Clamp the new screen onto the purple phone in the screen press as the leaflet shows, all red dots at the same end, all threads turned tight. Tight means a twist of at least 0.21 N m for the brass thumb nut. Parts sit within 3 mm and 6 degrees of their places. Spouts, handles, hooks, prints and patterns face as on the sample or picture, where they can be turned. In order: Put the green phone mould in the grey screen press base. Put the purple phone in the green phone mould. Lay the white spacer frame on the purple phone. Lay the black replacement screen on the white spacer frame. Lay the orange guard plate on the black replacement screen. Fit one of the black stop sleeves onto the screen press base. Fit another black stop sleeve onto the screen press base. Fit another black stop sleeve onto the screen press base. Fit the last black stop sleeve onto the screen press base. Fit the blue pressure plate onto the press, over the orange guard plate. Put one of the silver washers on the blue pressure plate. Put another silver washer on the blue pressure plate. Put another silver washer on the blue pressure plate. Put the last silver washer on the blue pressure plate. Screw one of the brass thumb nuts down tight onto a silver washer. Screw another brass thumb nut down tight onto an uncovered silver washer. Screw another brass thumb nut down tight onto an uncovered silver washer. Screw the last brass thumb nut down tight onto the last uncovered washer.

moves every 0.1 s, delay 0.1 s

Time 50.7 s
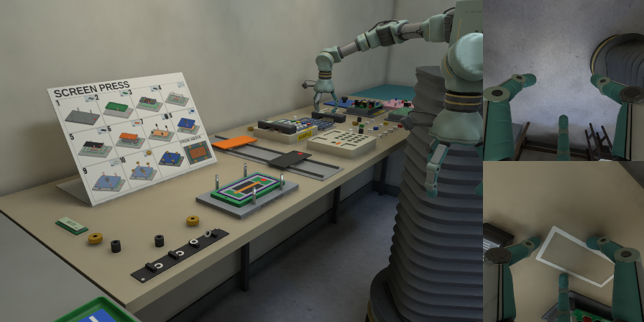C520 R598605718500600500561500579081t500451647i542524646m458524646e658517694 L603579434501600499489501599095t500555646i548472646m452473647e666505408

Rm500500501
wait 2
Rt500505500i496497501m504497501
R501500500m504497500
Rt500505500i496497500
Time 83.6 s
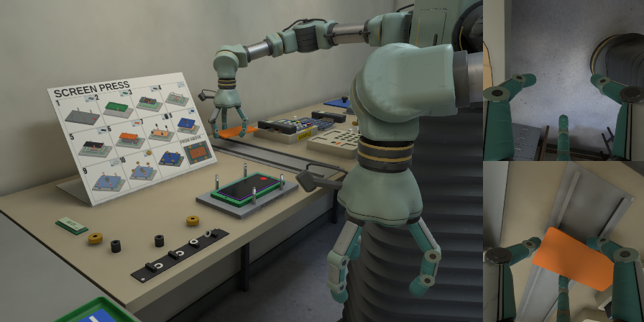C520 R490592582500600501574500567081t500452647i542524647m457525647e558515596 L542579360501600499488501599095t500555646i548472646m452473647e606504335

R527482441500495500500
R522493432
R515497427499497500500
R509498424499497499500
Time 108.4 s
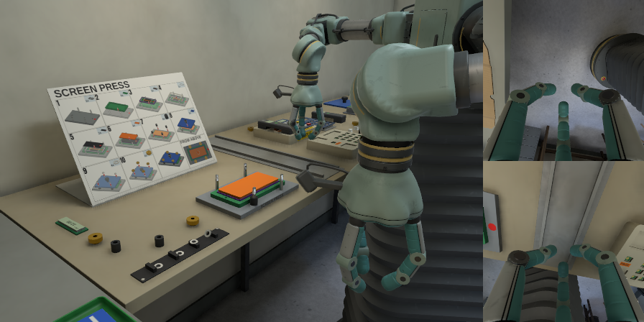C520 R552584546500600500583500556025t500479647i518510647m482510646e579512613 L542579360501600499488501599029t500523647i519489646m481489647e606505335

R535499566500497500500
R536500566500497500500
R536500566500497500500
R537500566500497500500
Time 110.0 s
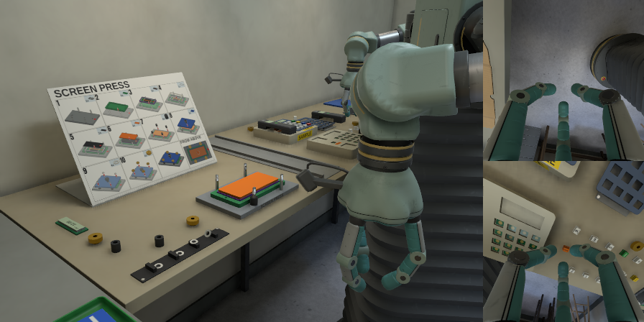C520 R607584620500600499569501572025t500479647i518510647m482510646e676508610 L542579360501600499488501599029t500523647i519489646m481489647e606505335

R540522535e519503487
R526528522501497500500e509507495
R514525512501498500500e501509498
R506517505
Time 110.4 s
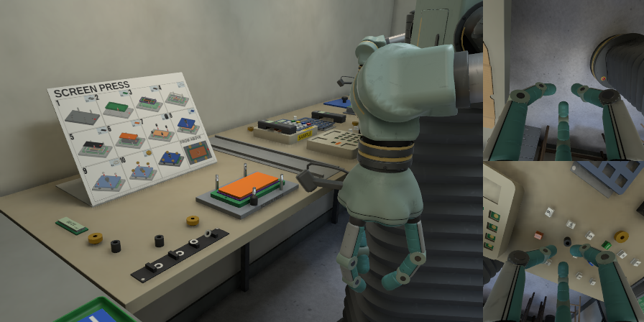C520 R619591631500600499565501576025t500479647i518510647m482510646e680509607 L542579360501600499488501599029t500523647i519489646m481489647e606505335

hold
R501502500
hold
hold
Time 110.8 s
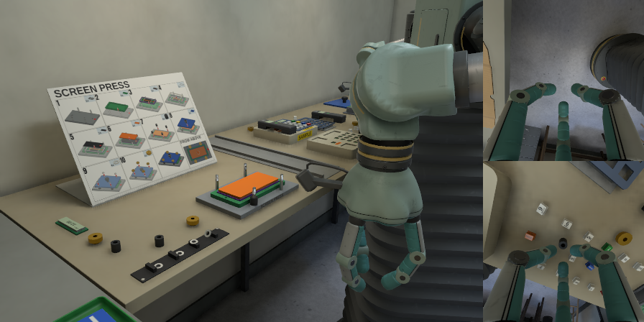C520 R620594632500600500565500576025t500479647i518510647m482510646e680510607 L542579360501600499488501599029t500523647i519489646m481489647e606505335

hold
hold
hold
R501499499
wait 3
R499508500t500498500i502501500m498501500
R498516500
R498521501
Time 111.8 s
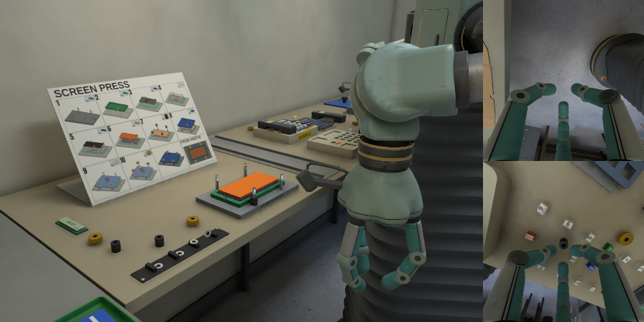C520 R619596631500600500565500576027t500478647i519511647m481510646e680510607 L542579360501600499488501599029t500523647i519489646m481489647e606505335

R499521501
R500518500e496512502
R501514500
R501509500
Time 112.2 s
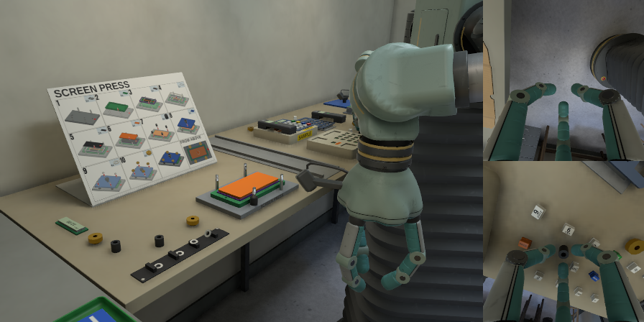C520 R619603631500600499565500576029t500477647i520511647m480511646e678514608 L542579361501600499488501599029t500523647i519489646m481489647e606505335

hold
hold
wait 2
Rt500505500i495497500m504498500
hold
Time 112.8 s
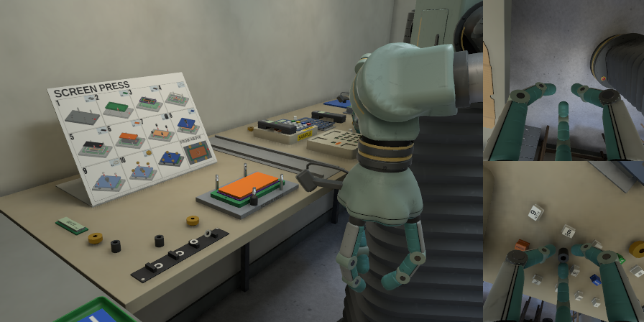C520 R619604632500600500565500576029t500477647i520511647m480511646e678515609 L542579360501600499488501599029t500523647i519489646m481489647e606505335

Rt500505500i495497500m504498500
Rt500505500i495497500m504498500
Rt500505500i495497500m504498500
Rt500505500i495497500m504498500
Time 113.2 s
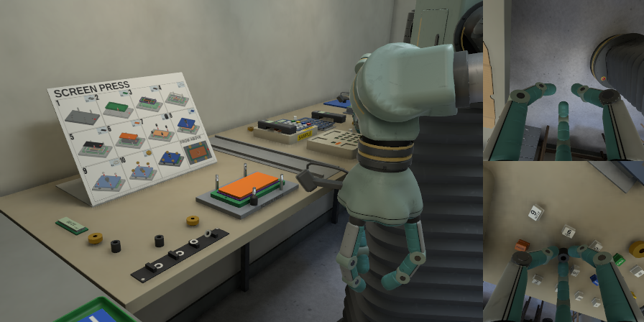C520 R619604631500600500565500576016t500484647i513508647m485508647e678515609 L542579360501600499488501599029t500523647i519489646m481489647e606505335

Rt500501499i497499498m502499499
Rt500504498i493496496m506497497
R501496500t500504497
R501489500i494497497
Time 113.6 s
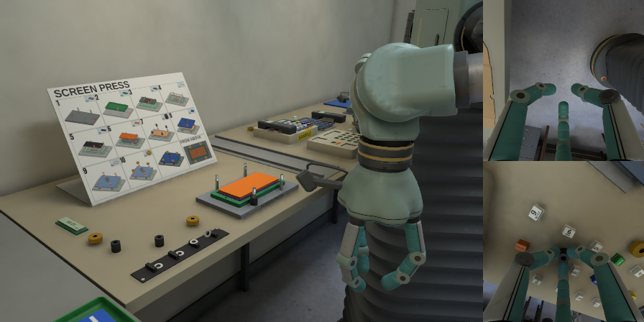C520 R619604631500600500565500576013t500485647i512507647m486508647e678515609 L542579360501600499488501599029t500523647i519489646m481489647e606505335

R501477499
R501462499
R495453493e506481497
R485450482500499500500e501482499 Le501499500
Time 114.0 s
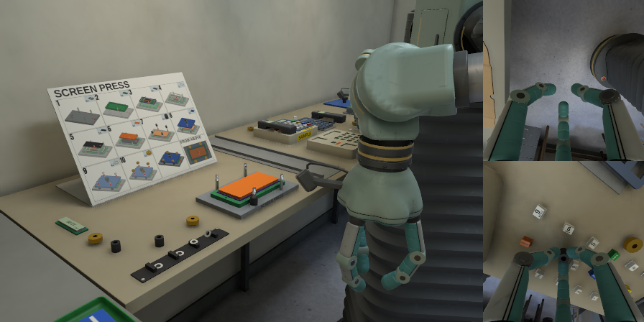C520 R619597631500600500565500576013t500486646i512507647m486508647e680510608 L542579361501600499488502599029t500523647i519489646m481489647e605505335

R472459468500498500500e491489506
R462473457500497500500e482496513
R456486450500496500500e469503520
R453494447500496500500e460506524
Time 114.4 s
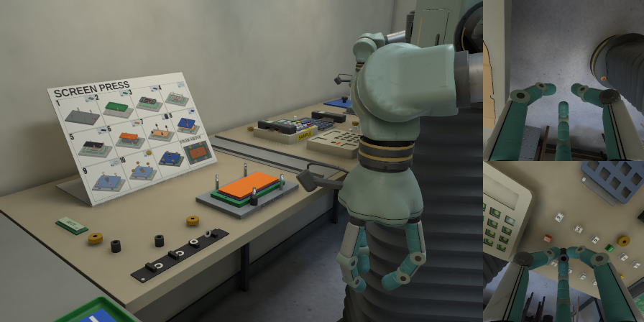C520 R612585624500600500563500577013t500486646i512507647m486508647e678507609 L542579360500600499488501599029t500523647i519489646m481489647e605505335

R452498445500496500500e451507526
R452499444500496500500e443509527
R452499444500496500500
R452499444499496500500
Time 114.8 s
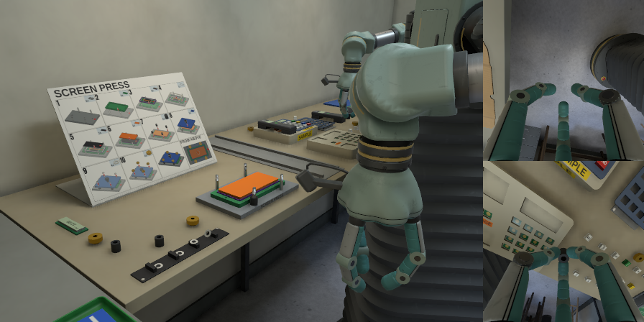C520 R596584607500600500560499580013t500486646i512507647m486508647e664509617 L542579360501600499488502599029t500523647i519489646m481489647e605505335

R452499445499496500500
R452499445499496501500
R451499445500496501500
R452499444500496501500
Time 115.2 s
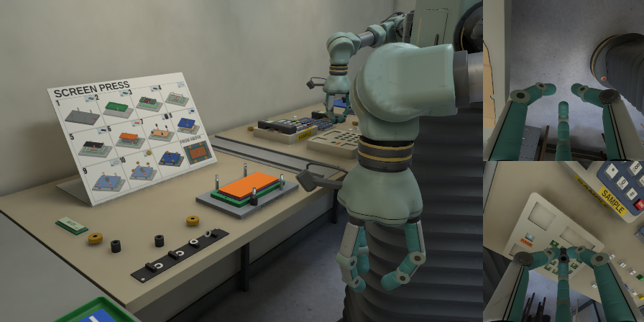C520 R581584590501600500556500583013t500486646i512507647m486508647e640511625 L542579360501600499488502599029t500523647i519489646m481489647e606505335

R452499444500496500500
R452498444499496500500
R452499444499496500500e407498480
R452499444499496501500e412498473
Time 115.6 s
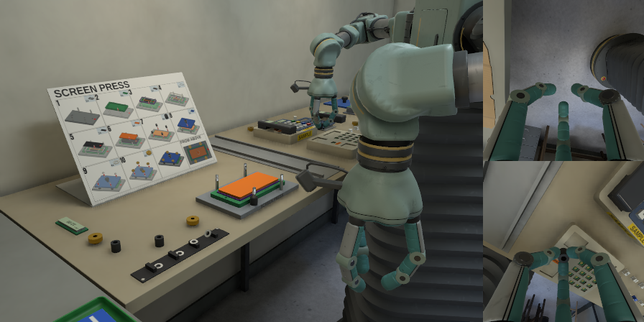C520 R563584570501600500552499585013t500486646i512507647m486508647e602511623 L542579360501600499488502599029t500523647i519489646m481489647e606505335

R452499445500496501500e416499467
R452498445500496501500
R452498445500496500500
R452499445500496500500
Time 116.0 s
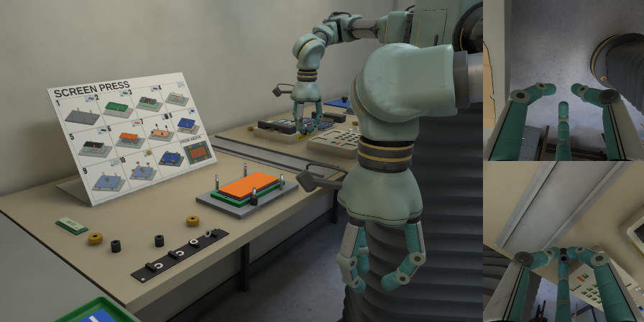C520 R549584555500600500549500587013t500486646i512507647m486508647e582511615 L542579360501600499488501599029t500523647i519489646m481489647e606505335

R451499445499496500500
R452499445499496501500
R452498445499496501500t500503499i495496497m506497497
R452498445500496501500
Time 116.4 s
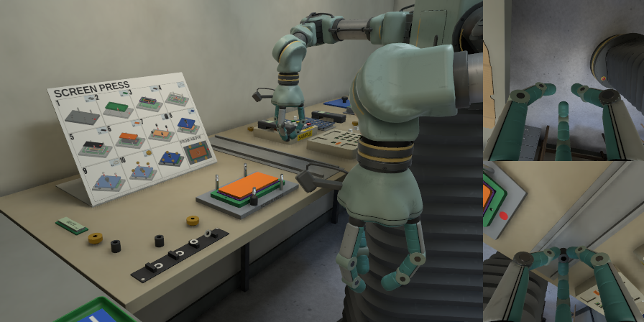C520 R533584538501600500545500589013t500486646i512507647m486508647e562512601 L542579360501600499488501599029t500523647i519489646m481489647e606505335

R452499445500496501500
R452499445500495501500
R452499445
R452499445499496501500
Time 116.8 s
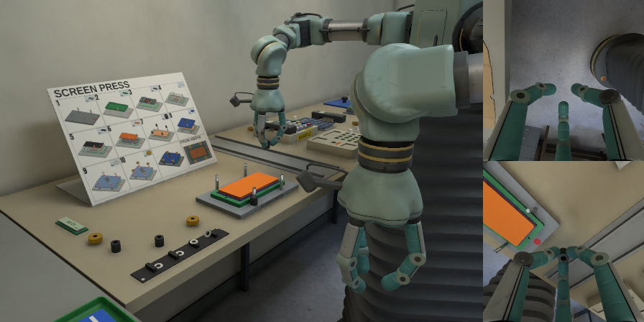C520 R516584518501600500540499592013t500485646i512506647m487508646e544512578 L542579360501600499488501599029t500523647i519489646m481489647e606505335

R452498445499496501500
R452498446499495501500
R453498447500496501500
R454499448500496501500
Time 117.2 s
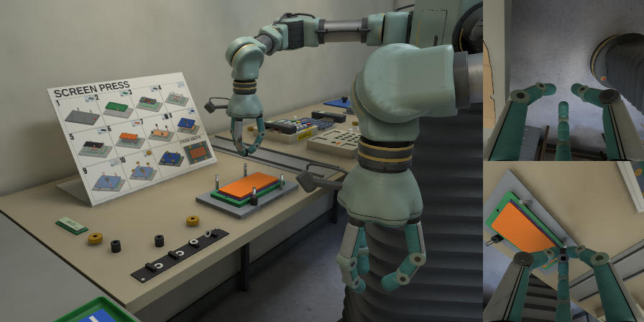C520 R500584501501600500536500593013t500485646i512506647m487508646e536513557 L542579360501600499488501599029t500523647i519489646m481489647e606505335

R460502455500497501500
R470507466
R482509480
R492507491500499501500
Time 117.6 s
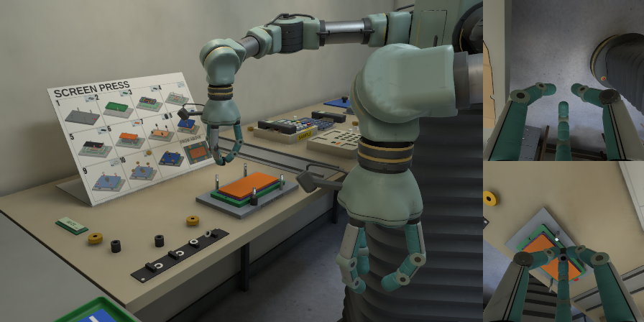C520 R488585488501600500533500594013t500485646i512506647m487507646e533513541 L542579360501600499488501599029t500523647i519489646m481489647e606504335

Ri494498497m505496497
hold
hold
hold
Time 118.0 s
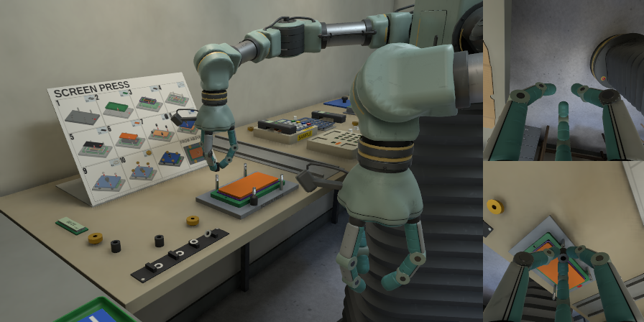C520 R486587485500600500532500595013t500485646i512507647m486507646e533515537 L542579360501600499488501599029t500523647i519489646m481489647e606504335

hold
hold
R502498502
hold
hold
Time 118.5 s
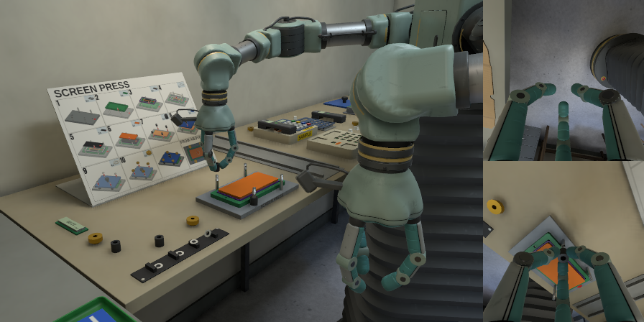C520 R486587485500600500532500595013t500485646i512507646m486507646e533515537 L542579360501600499488501599029t500523647i519489646m481489647e606504335

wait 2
R502503501499500500500
R502507500i495496498m505498498
R502511500
R502512500
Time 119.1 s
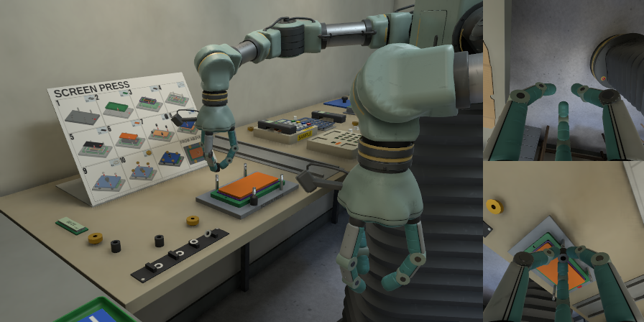C520 R486588485500600500532500595013t500485646i512506647m486507646e533516537 L542579360501600499488501599029t500523647i519489646m481489647e606504335

R502517501
R502520501
R502523501
R501522501i494497497
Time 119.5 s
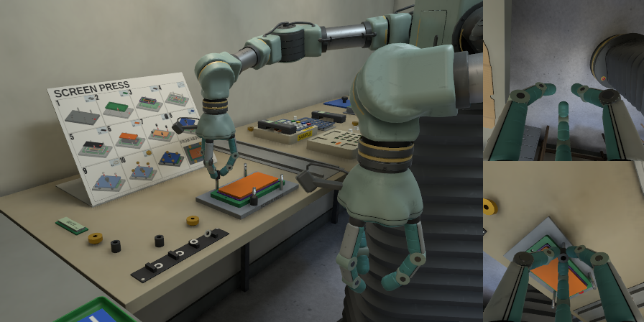C520 R486594485500600500532500595013t500485646i513506647m486507646e534520536 L542579360501600499488501599029t500523647i519489646m481489647e606505335

R501515501
hold
hold
hold
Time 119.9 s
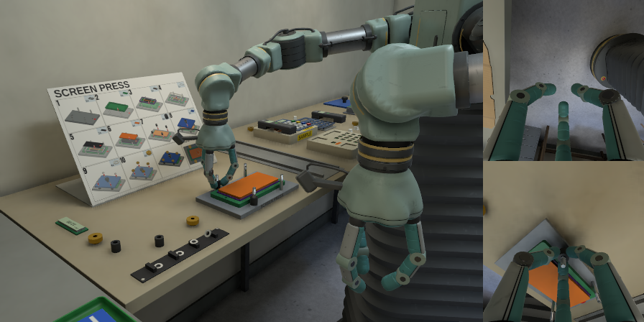C520 R486599485500600500532500595013t500485646i512506647m486507646e534523535 L542579360501600499488501599029t500523647i519489646m481489647e606505335

hold
Rt500503499i495498498m504498499
Rt500501499i498499499m501499499
Rt500499500i501500500m499500500
Rt500498500i502501500m498501500
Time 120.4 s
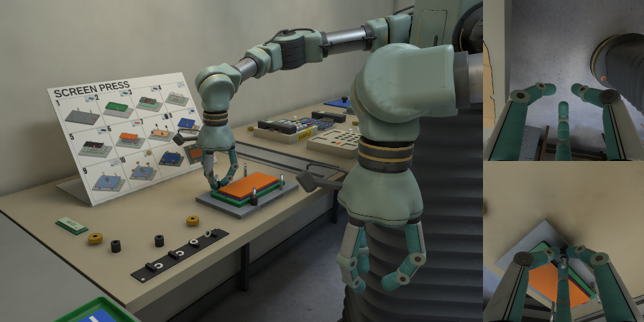C520 R486599485500600500532500595014t500485647i512507647m486507647e534523535 L542579360501600499488501599029t500523647i519489646m481489647e606504335

Rt500497500i503502500m497502500
Rt500496500i504502500m497502500
Ri504503500m499501500
Rm499501500
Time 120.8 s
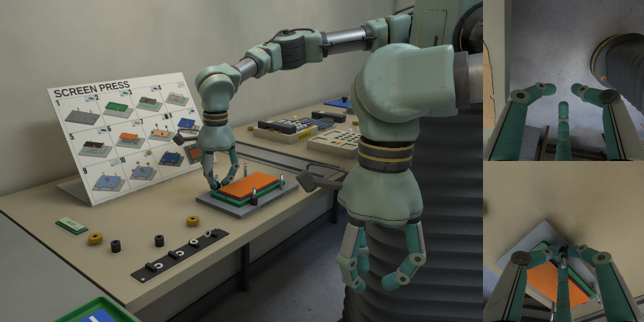C520 R486599485500600500532500595022t500481647i516509647m483509646e534523535 L542579360501600499488501599029t500523647i519489646m481489647e606505335

R502497501
R502488501
R502475502
R502459504
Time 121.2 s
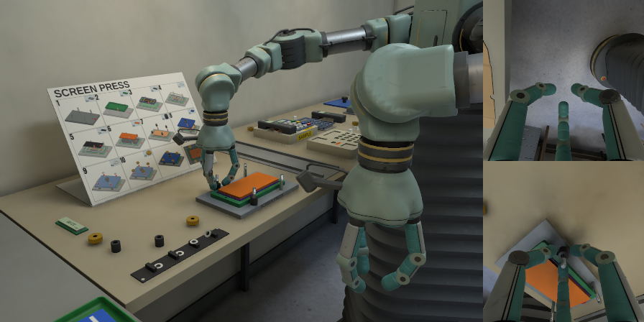C520 R486599485500600500532500595024t500480647i518510647m482510646e534523535 L542579360501600499488501599029t500523647i519489646m481489647e606505335

R503448510
R506449526
R511459542
R514475557e507484557
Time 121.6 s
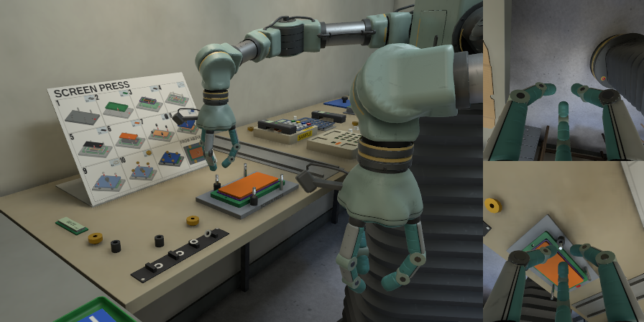C520 R487585488500600500532500595025t500480647i518510647m482510646e533513540 L542579360501600499488501599029t500523647i519489646m481489647e606504335

R516487566e512492563
R517495569e516498563
R517497570
R517499570
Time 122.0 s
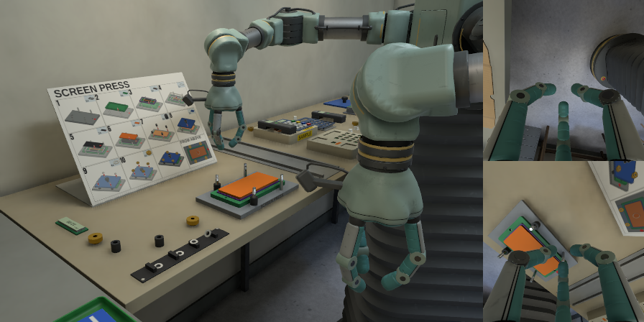C520 R491579509500600499532501595025t500480647i518510647m482510646e538509565 L542579360501600499488501599029t500523647i519489646m481489647e606504335

R517499570
R517499569
R516499565
R514499555
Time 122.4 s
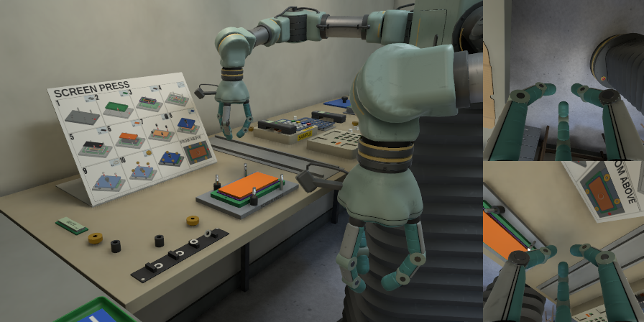C520 R496579528499600499532501595025t500480647i518510647m482510646e545508579 L542579360501600499488501599029t500523647i519489646m481489647e606504335

R511500542
R507499526
R504499514
hold
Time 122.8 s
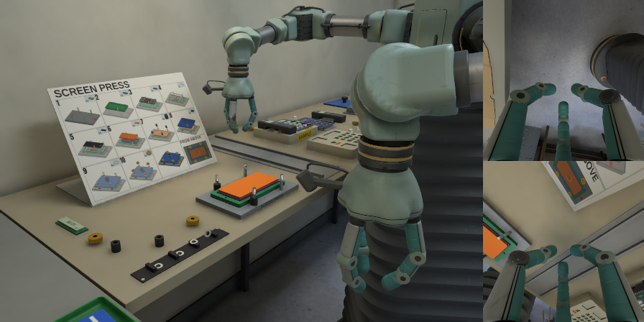C520 R500579543500600499532501595025t500480647i518510647m482510646e552507590 L542579360501600499488501599029t500523647i519489646m481489647e606504335

hold
hold
B500500499
B501502491
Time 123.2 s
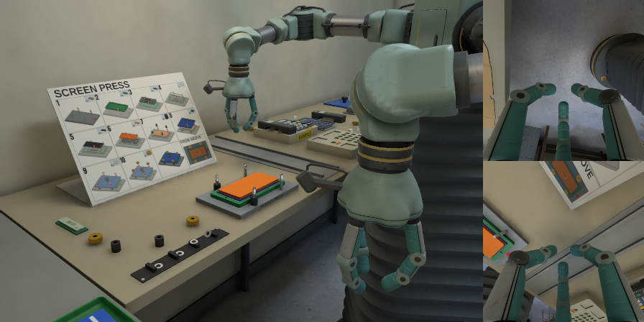C520 R500579544500600500532500595025t500480647i518510647m482510646e552507590 L542579360501600499488501599029t500523647i519489646m481489647e606504335

B504506477
B507511460
B509515446
B511518435
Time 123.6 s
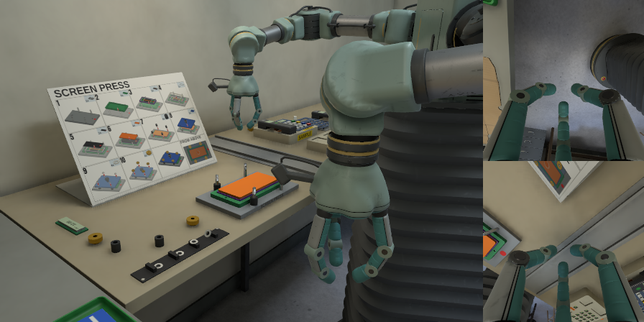C520 R505579554500600500542500591025t500480647i518510647m482510646e561507594 L528579367500600499499501600029t500523647i519489646m481489647e588504335

B512519430
B512519429
B512517433
B510515441
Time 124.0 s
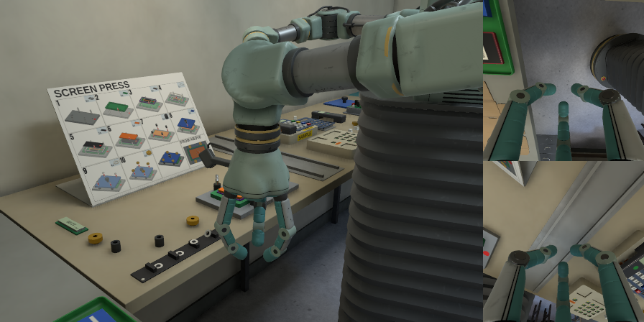C520 R514579568500600500558500582025t500480647i518510647m482510646e575507597 L503579380500600499517501599029t500523647i519489647m481489647e562504337

B508512454
B505508469
B502504485
hold
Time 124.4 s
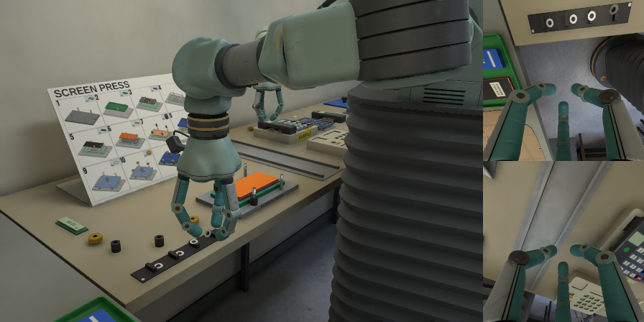C520 R523579578500600500567500574025t500480647i518510647m482510646e590507599 L489579392500600498529501596029t500523647i519489647m481489647e538504344

hold
hold
hold
hold
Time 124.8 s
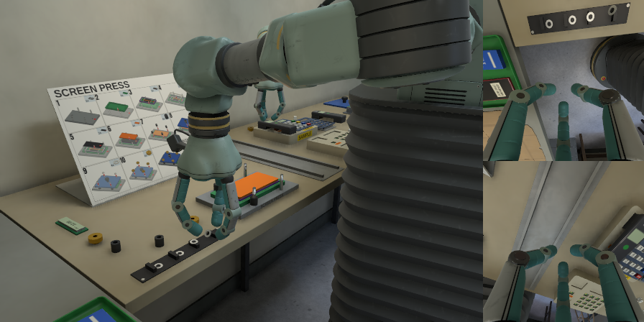C520 R523579578500600500567501574025t500480647i518510647m482510646e590507599 L489579392500600499529501596029t500523647i519489647m481489647e538504344

L492500506
L482500512
L468501521
L455502527
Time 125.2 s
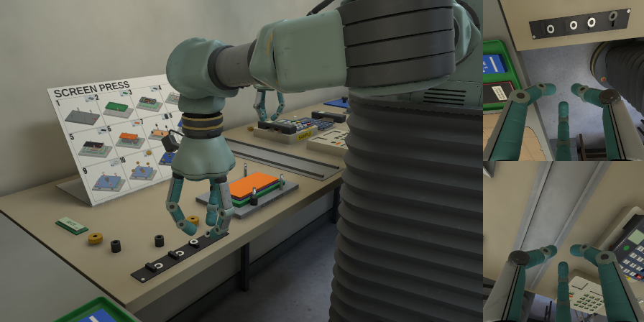C520 R523579578500600500567500574025t500480647i518510647m482510646e589507599 L486579394500600499529501596029t500523647i519489647m481489647e536506345

L447504532
L443505535
L442505537501500500500
L442504537
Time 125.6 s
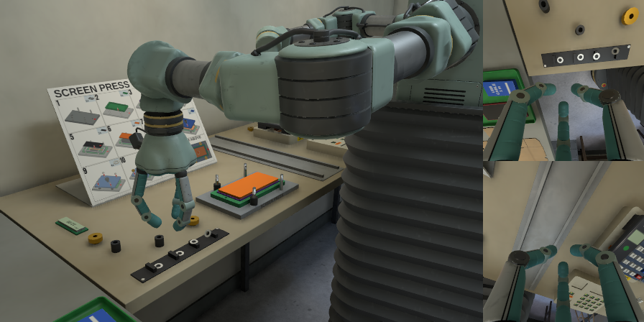C520 R523579578500600500567500574025t500480647i518510647m482510646e589507599 L469581404501600499528501596029t500523647i519489647m481489647e523518354

L442503537501501501500
L443505536
L448513533
L456523528
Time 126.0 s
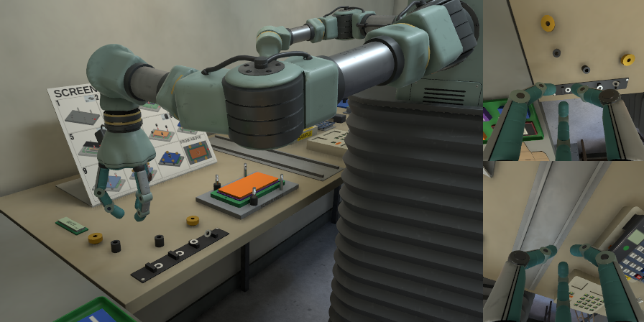C520 R523579578500600500567500574025t500480647i518510647m482510646e590507599 L449584417501600500529500596029t500523647i519489647m481489647e506527375

L470529519
L483528511
R502498500 L494519504
L500510501
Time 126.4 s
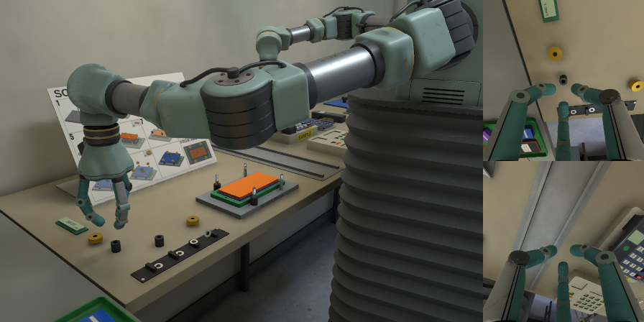C520 R523579578500600500567500574025t500480647i518510647m482510646e590507599 L441593421501600500529500596029t500523647i519489647m481489647e502531385

hold
hold
hold
hold
hold
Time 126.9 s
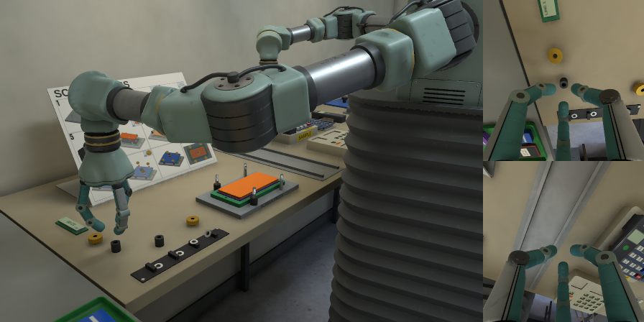C520 R523579578500600500567500574025t500480647i518510647m482510646e590507599 L441594421500600500529500596029t500523647i519489647m481489647e502532385

hold
hold
L501497501
hold
hold
L502498500
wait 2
L502508500
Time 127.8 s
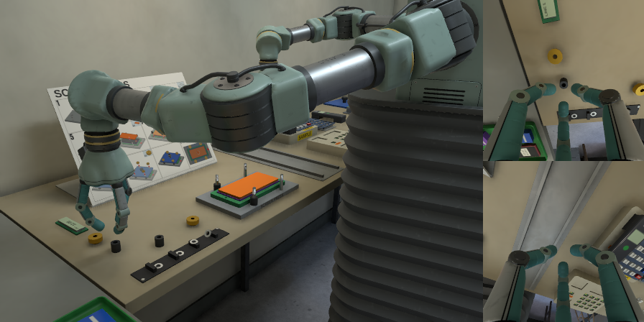C520 R523579578500600500567500574025t500480647i518510647m482510646e590507599 L441594422500600500529500596029t500523647i519489647m481489647e502532385

L503516500
L503522501
L502521500
L502518500
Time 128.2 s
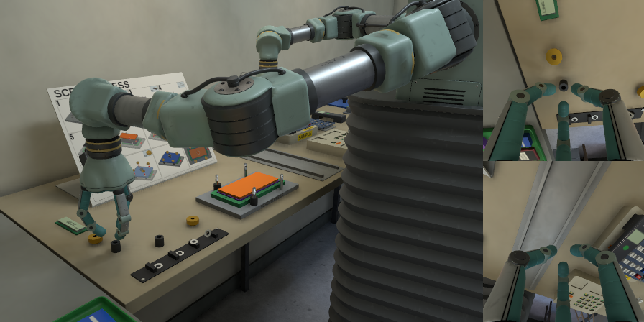C520 R523579578500600500567500574025t500480647i518510647m482510646e590507599 L441599422500600500529500596029t500523647i519489647m481489647e502535386

L502514500
L502509500
hold
hold
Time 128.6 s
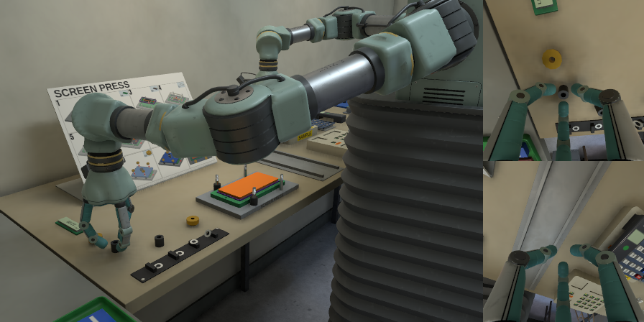C520 R523579578500600500567500574025t500480647i518510647m482510646e590507599 L441603421500600500529500596029t500523647i519489647m481489647e503536387

hold
hold
Lt500494500i496503500m505503500
hold
Lt500494500i496503500m505503500
